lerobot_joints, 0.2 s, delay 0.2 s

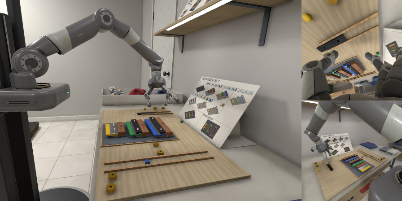R joints -29 50 -4 74 -41 78 37, 659 196 90, 1 -38 -93, 91 -37 16, 81, tips 0 -53 176, 30 124 157, 0 51 178, -30 125 157. Torso joints 733. Base. Camera 449 -776 341, 16 96 -23, 99 -16 4
{"j1.pos": -28.8, "j2.pos": 50.2, "j3.pos": -3.6, "j4.pos": 74.4, "j5.pos": -40.9, "j6.pos": 78.4, "j7.pos": 37.2, "grip.pos": 53, "thumb_x.pos": 0.0, "thumb_y.pos": -53.2, "thumb_z.pos": 175.8, "index_x.pos": 30.3, "index_y.pos": 124.3, "index_z.pos": 156.7, "middle_x.pos": 0.0, "middle_y.pos": 51.3, "middle_z.pos": 178.0, "ring_x.pos": -30.3, "ring_y.pos": 124.5, "ring_z.pos": 157.1, "t1.pos": 733.5, "forward.pos": 0.0, "left.pos": 0.0, "turn_left.pos": 0.0}

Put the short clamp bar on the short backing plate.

{"j1.pos": -32.5, "j2.pos": 48.3, "j3.pos": 0.0, "j4.pos": 80.0, "j5.pos": -50.3, "j6.pos": 67.2, "j7.pos": 27.7, "grip.pos": 54, "thumb_x.pos": 0.0, "thumb_y.pos": -53.6, "thumb_z.pos": 175.9, "index_x.pos": 30.3, "index_y.pos": 124.3, "index_z.pos": 156.7, "middle_x.pos": 0.0, "middle_y.pos": 51.4, "middle_z.pos": 178.0, "ring_x.pos": -30.3, "ring_y.pos": 124.6, "ring_z.pos": 157.4, "t1.pos": 733.9, "forward.pos": 0.0, "left.pos": 0.0, "turn_left.pos": 0.0}
